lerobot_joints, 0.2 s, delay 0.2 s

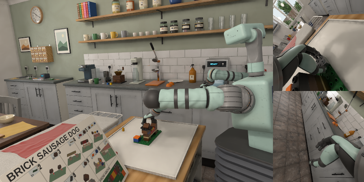R joints 48 77 -30 124 87 -111 113, 488 -324 996, 3 1 -100, 90 -43 2, 40, tips 13 13 104, 20 66 105, 5 66 105. L joints 84 58 -88 103 70 -80 119, 567 195 882, 0 -3 -100, -95 -31 1, 28, tips 14 -20 104, 20 -60 105, 6 -60 105. Torso joints 234. Base. Camera -249 1011 1385, 73 -65 -22, -67 -74 -6
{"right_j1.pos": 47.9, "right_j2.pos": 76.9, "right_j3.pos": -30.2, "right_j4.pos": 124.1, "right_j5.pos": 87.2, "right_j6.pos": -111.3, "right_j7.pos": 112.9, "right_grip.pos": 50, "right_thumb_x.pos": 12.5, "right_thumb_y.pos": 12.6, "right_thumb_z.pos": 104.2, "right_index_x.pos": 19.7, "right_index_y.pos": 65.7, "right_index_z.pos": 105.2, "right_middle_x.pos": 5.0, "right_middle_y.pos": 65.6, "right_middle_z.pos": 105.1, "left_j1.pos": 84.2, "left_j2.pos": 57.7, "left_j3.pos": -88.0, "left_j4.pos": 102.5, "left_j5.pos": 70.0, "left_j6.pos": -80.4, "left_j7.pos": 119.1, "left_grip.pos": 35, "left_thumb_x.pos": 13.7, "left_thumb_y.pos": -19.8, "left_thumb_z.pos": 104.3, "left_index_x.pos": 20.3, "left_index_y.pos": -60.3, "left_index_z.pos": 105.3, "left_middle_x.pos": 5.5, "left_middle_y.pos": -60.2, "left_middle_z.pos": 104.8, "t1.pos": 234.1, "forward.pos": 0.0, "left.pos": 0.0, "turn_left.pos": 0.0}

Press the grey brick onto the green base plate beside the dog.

{"right_j1.pos": 47.8, "right_j2.pos": 77.1, "right_j3.pos": -30.1, "right_j4.pos": 124.3, "right_j5.pos": 87.3, "right_j6.pos": -111.3, "right_j7.pos": 113.0, "right_grip.pos": 50, "right_thumb_x.pos": 12.4, "right_thumb_y.pos": 12.7, "right_thumb_z.pos": 104.2, "right_index_x.pos": 19.7, "right_index_y.pos": 66.1, "right_index_z.pos": 105.2, "right_middle_x.pos": 4.9, "right_middle_y.pos": 65.7, "right_middle_z.pos": 105.0, "left_j1.pos": 85.3, "left_j2.pos": 58.6, "left_j3.pos": -87.5, "left_j4.pos": 103.3, "left_j5.pos": 71.8, "left_j6.pos": -81.3, "left_j7.pos": 118.7, "left_grip.pos": 41, "left_thumb_x.pos": 13.7, "left_thumb_y.pos": -17.4, "left_thumb_z.pos": 104.3, "left_index_x.pos": 20.3, "left_index_y.pos": -62.2, "left_index_z.pos": 105.3, "left_middle_x.pos": 5.7, "left_middle_y.pos": -62.1, "left_middle_z.pos": 104.7, "t1.pos": 234.2, "forward.pos": 0.0, "left.pos": 0.0, "turn_left.pos": 0.0}
